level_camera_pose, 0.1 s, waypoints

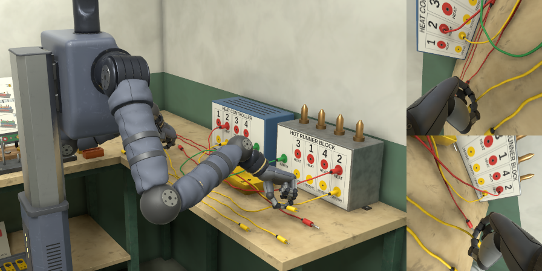R 229 635 1369, 29 86 -42, 81 1 58, 0, tips 18 38 106, 19 52 108, 6 45 63, -10 42 56, -22 42 51. L -163 656 1970, -33 86 40, -84 -7 -54, 0, tips 18 -39 106, 20 -51 108, 6 -45 63, -10 -42 56, -22 -42 51. Base. Camera 1542, 0 29 96, 100 0 0
R557659592529586458581501558000t500500500i500500500m500500500r500500500l500500500 L459664743467586540416493446000t500500500i500500500m500500500r500500500l500500500 B500500500

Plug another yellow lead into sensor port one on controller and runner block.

R561641608541588475548502588000t503521486i505480484r500501500 L469659746478588543404487477000t503480487i504518485l501501501
